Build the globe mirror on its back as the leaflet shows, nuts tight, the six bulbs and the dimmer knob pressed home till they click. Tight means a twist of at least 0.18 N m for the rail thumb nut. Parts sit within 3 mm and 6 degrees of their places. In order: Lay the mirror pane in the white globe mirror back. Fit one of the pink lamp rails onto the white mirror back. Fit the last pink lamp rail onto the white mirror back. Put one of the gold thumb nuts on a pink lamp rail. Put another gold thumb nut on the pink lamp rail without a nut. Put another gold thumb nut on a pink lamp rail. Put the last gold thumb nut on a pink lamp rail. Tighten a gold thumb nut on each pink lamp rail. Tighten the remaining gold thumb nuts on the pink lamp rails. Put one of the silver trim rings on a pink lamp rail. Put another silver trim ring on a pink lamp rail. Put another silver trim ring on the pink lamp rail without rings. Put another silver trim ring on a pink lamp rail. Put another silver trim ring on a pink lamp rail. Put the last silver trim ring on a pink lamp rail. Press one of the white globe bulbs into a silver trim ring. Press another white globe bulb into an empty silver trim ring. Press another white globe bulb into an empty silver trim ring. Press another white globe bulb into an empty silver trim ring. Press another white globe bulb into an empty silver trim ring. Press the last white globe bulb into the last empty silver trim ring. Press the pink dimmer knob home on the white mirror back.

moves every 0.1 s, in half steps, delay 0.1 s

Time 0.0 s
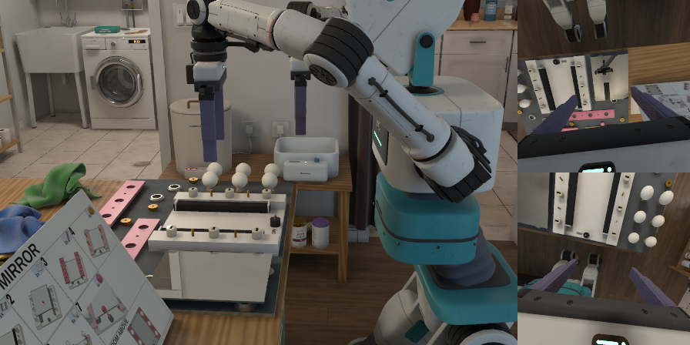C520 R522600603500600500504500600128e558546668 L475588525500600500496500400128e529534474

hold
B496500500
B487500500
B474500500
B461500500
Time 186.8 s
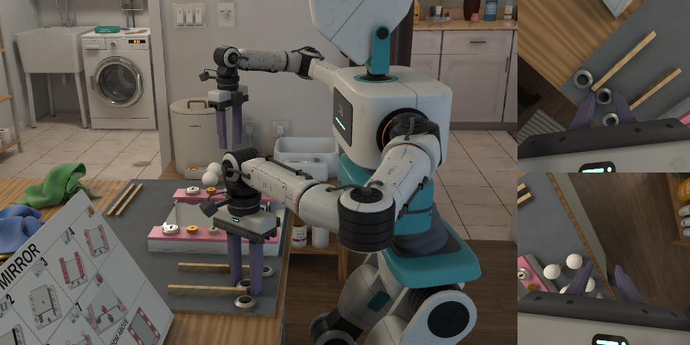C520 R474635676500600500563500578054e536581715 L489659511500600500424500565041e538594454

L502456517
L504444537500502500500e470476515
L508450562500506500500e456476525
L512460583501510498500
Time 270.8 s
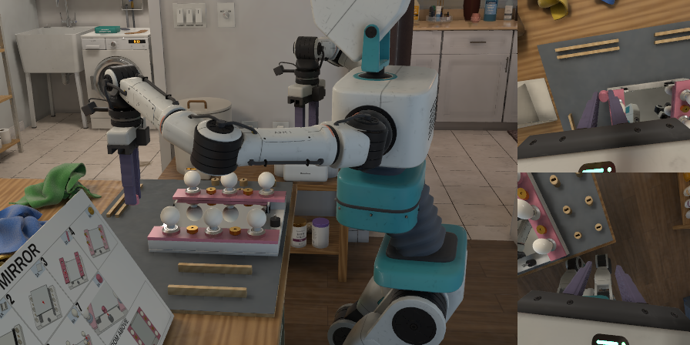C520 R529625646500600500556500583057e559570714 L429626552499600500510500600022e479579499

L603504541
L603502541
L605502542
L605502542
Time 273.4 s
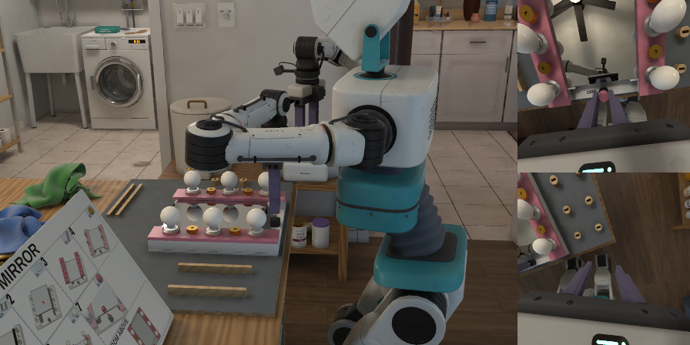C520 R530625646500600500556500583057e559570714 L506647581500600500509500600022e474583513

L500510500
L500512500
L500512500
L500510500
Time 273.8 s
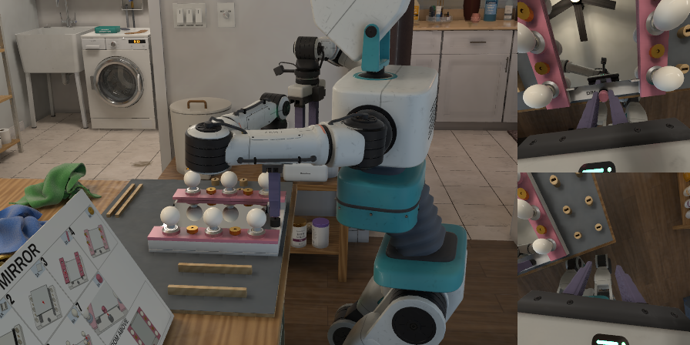C520 R530625646500600500556500583057e559570714 L506649581500600500509500600022e473584513

L500510500
hold
hold
hold
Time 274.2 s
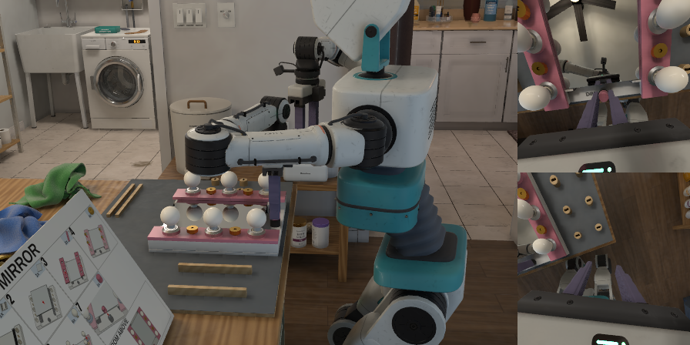C520 R530625646500600500556500583057e559570714 L505651581500600500509500600022e473585513

L500504500
L500508500
L500512500
L500518500
L500522500
L500526500
L500530500
L502532501
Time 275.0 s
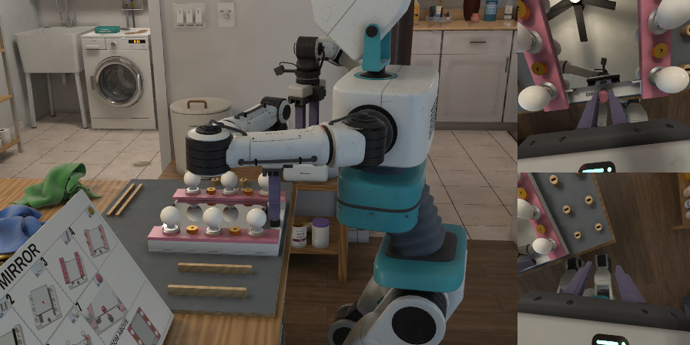C520 R530625646500600500556500583057e559570714 L505651581499600500509500600022e473585513

hold
hold
hold
L502518501
L502512501
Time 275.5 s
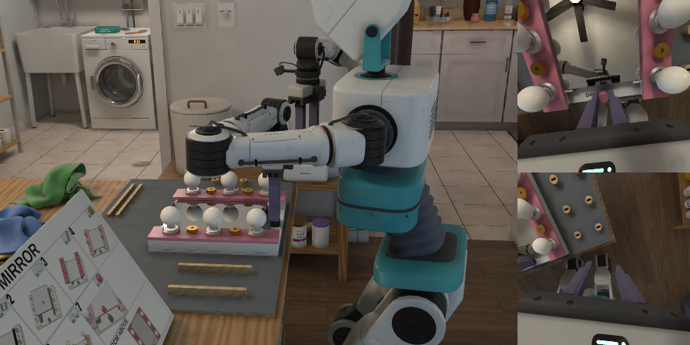C520 R530625646500600500556500583057e559570714 L505652581499600500509500600022e473586514

L502506501
L502502501501500498514
L502500501
hold
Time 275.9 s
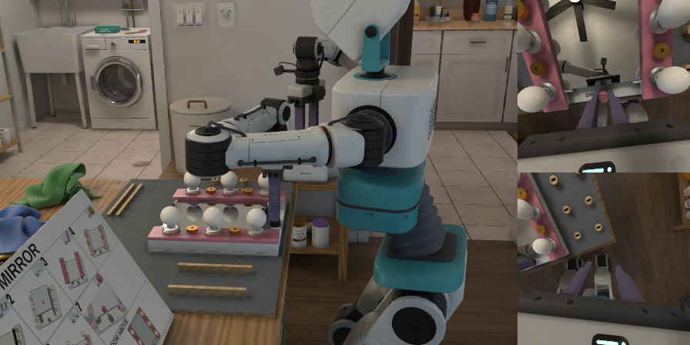C520 R529625646500600500556500583057e559570714 L505652581500600500509500600024e473586513

L500500500500500500500
hold
L500500500
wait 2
L500488500
L500470500500500500504
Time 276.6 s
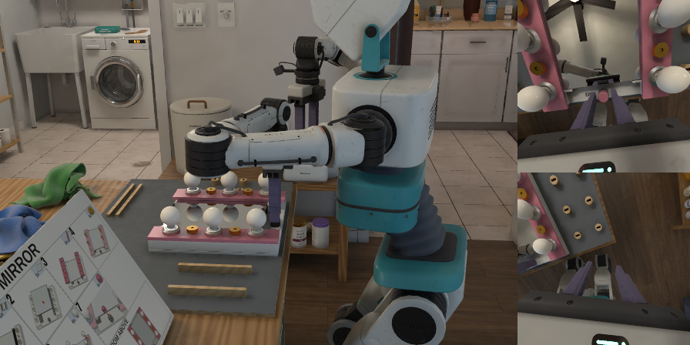C520 R529625646500600500556500583057e559570714 L506652581500600500509500600036e473586513

L500442500
L498420499e505450499
L499406497e508442498
L500402496
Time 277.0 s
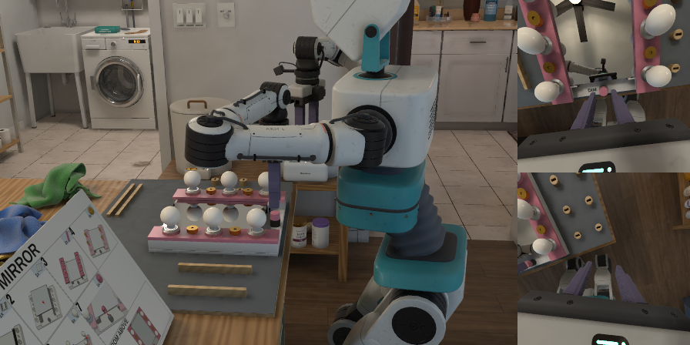C520 R529625646500600500556500583057e559570714 L505640581500600501509499600040e474579513

L500410496
L499424497
L499446497
L499466497
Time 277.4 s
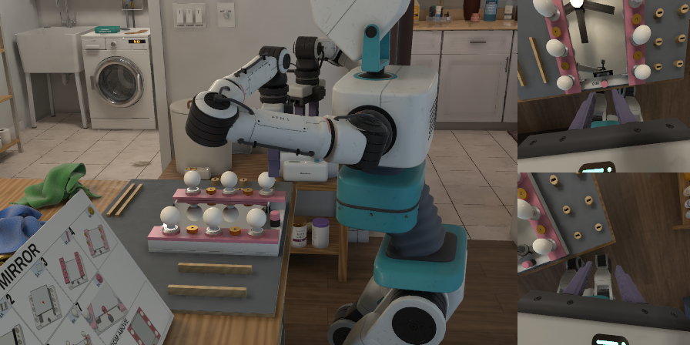C520 R530625646500600500556500583057e559570714 L505620581500600501509499600040e476569513

L500482500
L500492500
hold
hold
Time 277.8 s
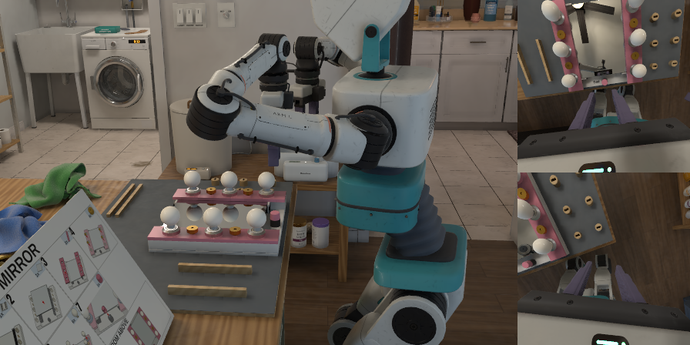C520 R530625646500600500556500583057e559570714 L505615580500600500510500600040e477566513

hold
L500500500
hold
hold
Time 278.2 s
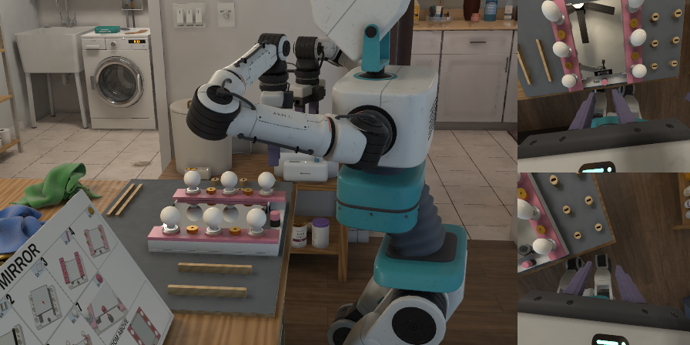C520 R529625646500600500556500583057e559570714 L505615580500600500509500600040e477566513

hold
hold
hold
hold
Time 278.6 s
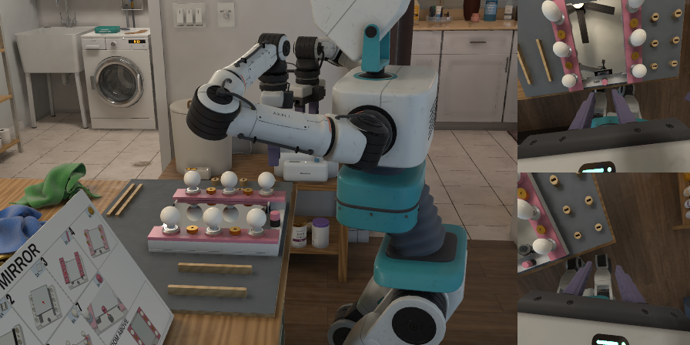C520 R530625646500600500556500583057e559570714 L505615580500600500509500600040e477566513

done
